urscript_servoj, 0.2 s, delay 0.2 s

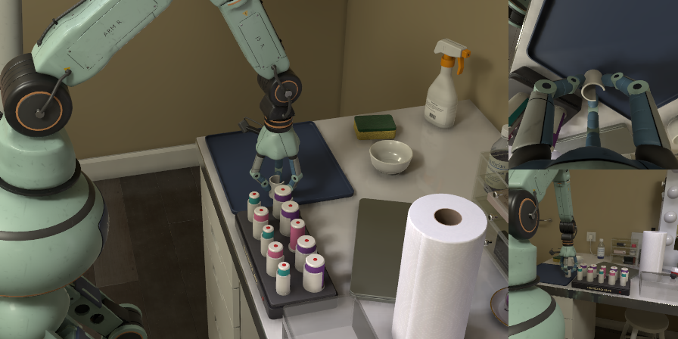R joints -6 37 110 -2 25 -3, 440 52 42, -1 0 -100, 98 20 -1, 28, tips 0 -22 146, 19 11 147, -19 11 146. Torso joints 271. Base. Camera 88 -1325 1101, 17 79 -58, 98 -22 0
servoj([-0.1095, 0.6507, 1.9201, -0.0362, 0.4367, -0.0596])
rq_move(205)
set_thumb([0.000, -0.022, 0.146])
set_index([0.019, 0.011, 0.147])
set_middle([-0.019, 0.011, 0.146])
set_torso([0.271])
set_base([0.000, 0.000, 0.0000])

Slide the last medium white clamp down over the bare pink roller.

servoj([-0.0884, 0.4817, 1.9390, -0.0223, 0.5859, -0.1298])
rq_move(231)
set_thumb([0.000, -0.011, 0.141])
set_index([0.005, 0.004, 0.139])
set_middle([-0.005, 0.003, 0.139])
set_base([0.000, 0.000, 0.0001])
